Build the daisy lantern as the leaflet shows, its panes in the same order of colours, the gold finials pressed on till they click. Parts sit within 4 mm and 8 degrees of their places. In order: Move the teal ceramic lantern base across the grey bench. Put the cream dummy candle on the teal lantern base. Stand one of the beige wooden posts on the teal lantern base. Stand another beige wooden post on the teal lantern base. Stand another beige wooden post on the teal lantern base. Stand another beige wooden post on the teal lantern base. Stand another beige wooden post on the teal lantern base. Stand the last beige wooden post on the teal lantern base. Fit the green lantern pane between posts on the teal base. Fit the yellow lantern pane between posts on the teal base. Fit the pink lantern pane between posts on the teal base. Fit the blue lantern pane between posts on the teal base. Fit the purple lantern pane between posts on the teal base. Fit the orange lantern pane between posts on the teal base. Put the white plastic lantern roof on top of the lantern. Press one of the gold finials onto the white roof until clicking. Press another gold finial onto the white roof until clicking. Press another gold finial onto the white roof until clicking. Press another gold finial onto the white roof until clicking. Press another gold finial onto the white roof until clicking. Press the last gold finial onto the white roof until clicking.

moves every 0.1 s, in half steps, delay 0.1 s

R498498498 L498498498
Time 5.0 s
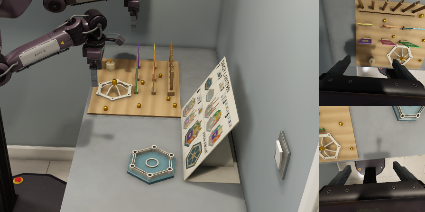C534 R458723615500600500498500400110e381695575 L486723729500600500498500400110e405689711

B503496494
B511485481
B519472465
B524463455
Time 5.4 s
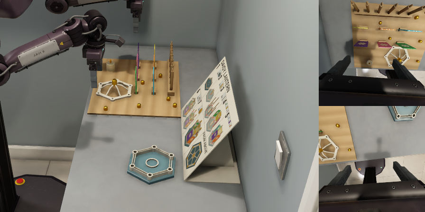C534 R459722610500600499495499400110e382695573 L492723722500600499495499400110e409689707

B524463455
B520471464
B510485481
hold
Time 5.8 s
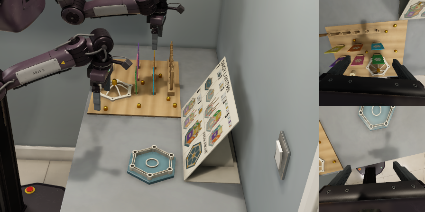C534 R467724579499600501482501402110e383695556 L513722686499600501482501402110e427689686

hold
hold
hold
R509506483
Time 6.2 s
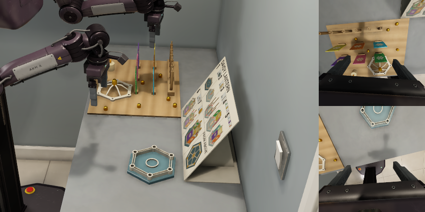C534 R464722584500600499483499402110e383695555 L509723692500600499483499402110e427689685

hold
hold
hold
hold
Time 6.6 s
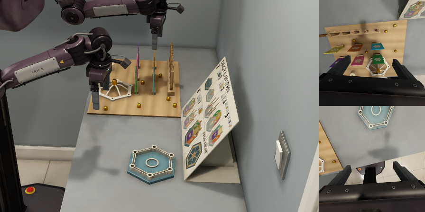C534 R466723581500600500482500402110e383695555 L511723688499600500482500402110e428689685

hold
L500498498
L504494496504502498500
L508490499508506495500
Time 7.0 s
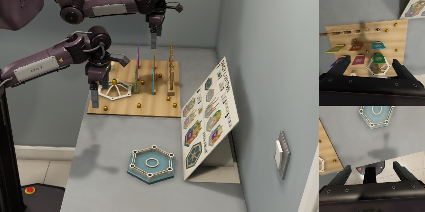C534 R465723582500600500482500402110e383695555 L511722690500600500482500402110e428689685

L510484505512510493500
L517478507515514489500e498500502
L523472506519520485500e496502500
L530466502521524480500e496500504
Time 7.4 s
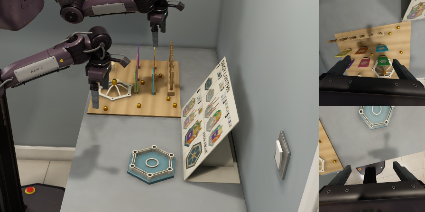C534 R465723582500600500482500402110e383695555 L515719691507599510474511404110e427688686

L536458495524526478500e497498510
L541450485526530474500e495498512
L546440473526536470500e493498513
L547432456526540466500e493498513
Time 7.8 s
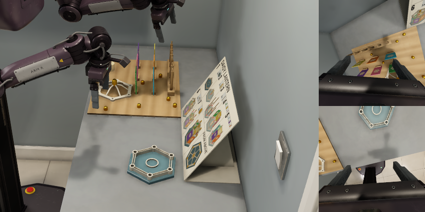C534 R465723582500600500482500402110e383695555 L525708688532592525456538419110e425688690

L545426436525546464500e491496515
L545436425523548462500
L551462428521544462500
L551494430517542465500e506478548
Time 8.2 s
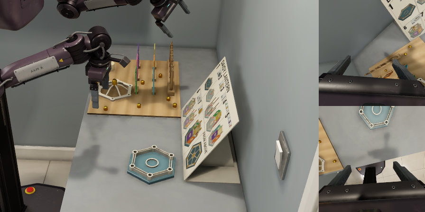C534 R465723582500600500482500402110e383695555 L535695675560576525446561442110e424687693

L542518423510544469500e504472554
L528534420502544474500e508462558
L513546429494540478500e511452563
L496562440489538485500e513446565
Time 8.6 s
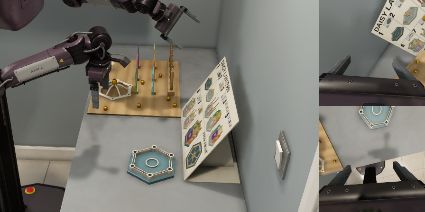C534 R465723582500600500482500402110e383695555 L543700659580560507446576463110e425680706

L482562447482534495500e518442557
L478538445474522506500e535444540
L480518451473510512500e546444529
L479516465473504518500e546442523
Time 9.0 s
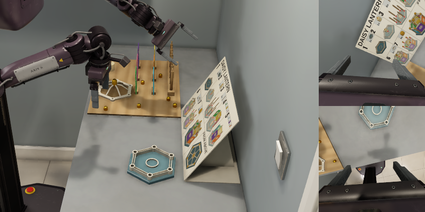C534 R465723582500600500482500402110e383695555 L540711647580557481440571463110e430668718

L477520488476498524500e540440521
L473526512478490528500e532440522
L468532532480484530500e524442522
L466534551484478531500e518442521
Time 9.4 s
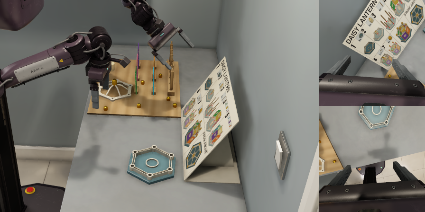C534 R465723582500600500482500402110e383695555 L535717646569567473431552449110e438655723

L465534565486474533500e511444519
L463530575486468533500e505448518
L460528581488464531500e497454518
L458526585490460531500e495458516
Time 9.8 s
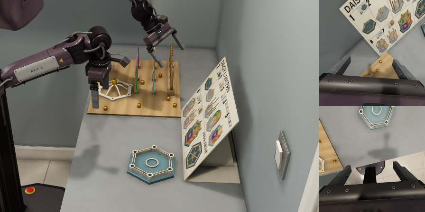C534 R465723582500600500482500402110e383695555 L527724661557579479434528430110e440642728

L456522587492458529500e493462515
L456518585492458527500e489464515
L454514582492458525500e487468513
L453512576494460523500e485476511
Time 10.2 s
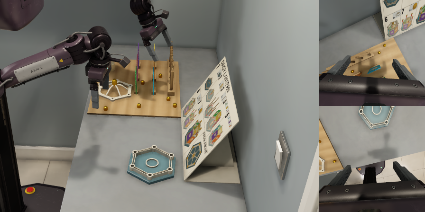C534 R465723582500600500482500402110e383695555 L517730682542590490459509409110e436631733

L455510568495462520500e487482509
L456508559497464516500e488484507
L462504551497466514500e488486507
L465504541497472512500e492488505
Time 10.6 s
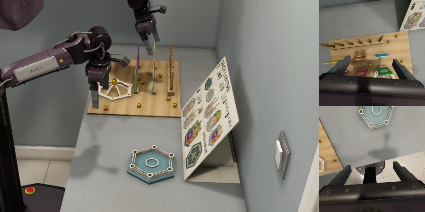C534 R465723582500600500482500402110e383695555 L508732695533594497482503402110e433628735

L468504534499478510500
L476502524499482508500
L481498517498486504500
L487496511
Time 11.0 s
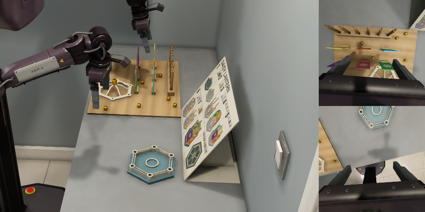C534 R466723582500600500482500402110e383695555 L503733701526597499498500400110e431626736

L490494507500498500500
L494496498 B500500500
L494496500500500498500
R494500498
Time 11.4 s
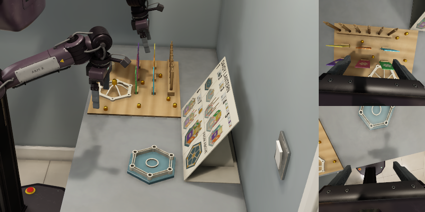C534 R466723582500600500482500402110e383695554 L503733701526597499499500400110e430626736

hold
L503496512
L492496503500500498500
L486496495500500500500
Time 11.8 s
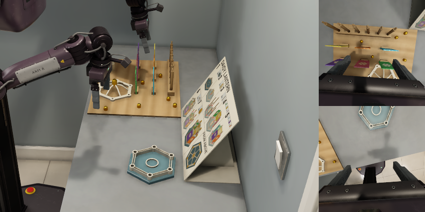C534 R466723582500600500482500402110e383696554 L503733701526597499498500400110e429626736

L488494497
L494502500500500500500
L496510502
L496514504
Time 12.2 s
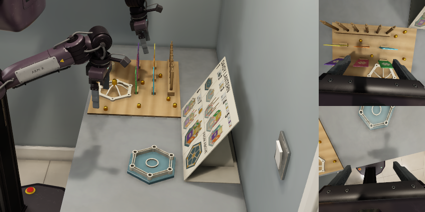C534 R466722582500600500482500402110e383695554 L502734700525597499497500400110e429626736

L496512500
hold
hold
hold
